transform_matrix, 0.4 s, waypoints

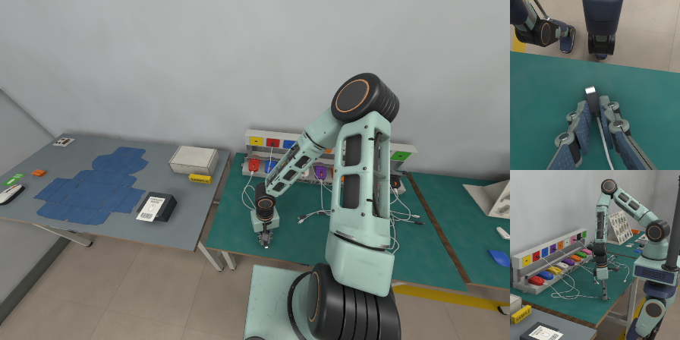R 249 139 22, -16 -6 -98, -37 93 0, 15. Base. Camera -4 146 771, 64 9 -76, 14 -99 0
matrix: -0.915 -0.369 -0.160 0.249 -0.364 0.929 -0.064 0.139 0.173 0.000 -0.985 0.022; gripper: 0.015
base: 0.000 0.000 0.000

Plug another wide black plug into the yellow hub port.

matrix: -0.939 -0.298 -0.172 0.255 -0.294 0.955 -0.051 0.142 0.180 0.003 -0.984 0.064; gripper: 0.007
